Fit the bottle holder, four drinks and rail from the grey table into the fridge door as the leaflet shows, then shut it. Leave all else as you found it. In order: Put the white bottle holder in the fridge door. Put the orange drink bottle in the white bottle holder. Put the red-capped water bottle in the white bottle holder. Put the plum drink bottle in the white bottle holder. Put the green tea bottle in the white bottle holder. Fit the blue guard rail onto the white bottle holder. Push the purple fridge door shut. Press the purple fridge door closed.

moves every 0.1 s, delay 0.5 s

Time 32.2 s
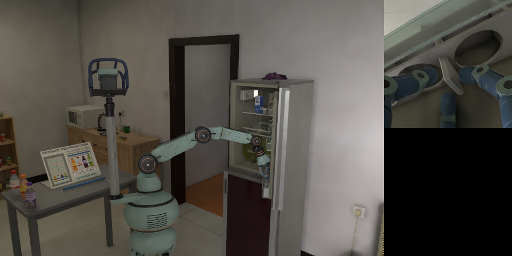C513 R624685744542590492587463534028t500478647i519511647m481511647e513614735

R470489507
R475491506
R482494505
R488496504
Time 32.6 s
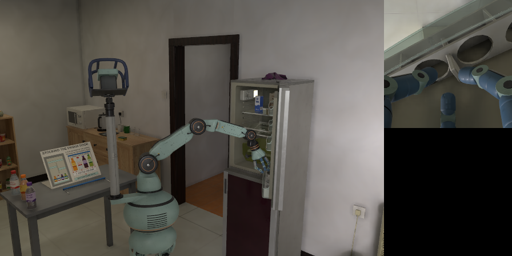C513 R615675746542590492586462534028t500478647i519511647m481511647e504600737

R494498502
hold
hold
hold
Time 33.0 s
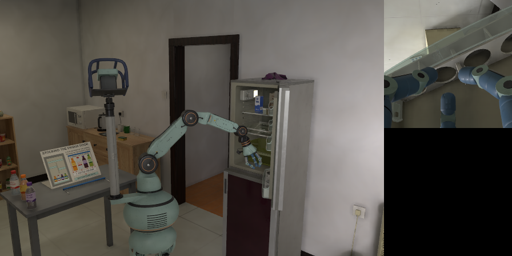C513 R603671749542590492586462534028t500478647i519511647m481511647e493588738

R492504505500500501500t500488500i510506500m490505500
R483508511499499502500t500484500i513508500m486508500
R473513518497497504500i512507500
R466516523496497505500
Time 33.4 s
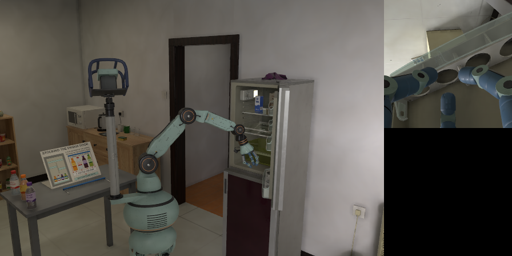C513 R598669750542590492586463534028t500478647i519511647m481511647e490586739

R457519526496496505500
R451521528496495506500
R446522529496494506500
R445521528496494506500
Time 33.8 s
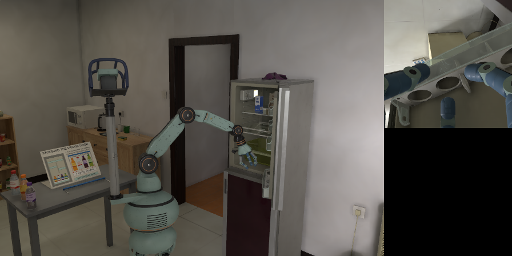C513 R595671752541591492587464534044t500469647i525515647m475515647e489585740

R444521527496494505500
R443521526496493505500
R443520526497493505500
R442520526498493504500
